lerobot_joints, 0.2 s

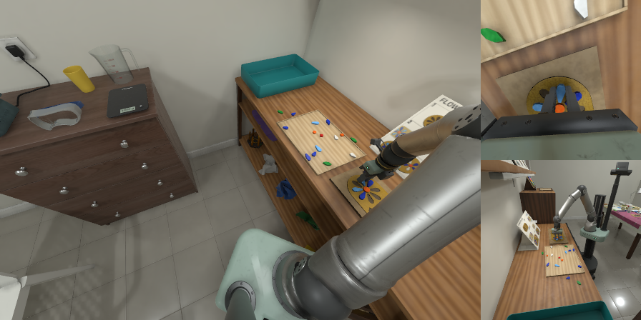R joints 21 31 -2 108 1 41 -56, 494 -188 29, 0 0 -100, 53 -85 0, 18. Torso joints 420. Base. Camera -1 177 640, 52 21 -82, 38 -93 0
{"j1.pos": 21.2, "j2.pos": 30.5, "j3.pos": -1.7, "j4.pos": 108.2, "j5.pos": 1.2, "j6.pos": 41.2, "j7.pos": -55.5, "grip.pos": 16, "t1.pos": 420.0, "forward.pos": 0.0, "left.pos": 0.0, "turn_left.pos": 0.0}

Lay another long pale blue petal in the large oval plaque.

{"j1.pos": 21.2, "j2.pos": 30.6, "j3.pos": -1.7, "j4.pos": 108.2, "j5.pos": 1.2, "j6.pos": 41.1, "j7.pos": -55.6, "grip.pos": 13, "t1.pos": 420.0, "forward.pos": -0.1, "left.pos": 0.0, "turn_left.pos": 0.0}
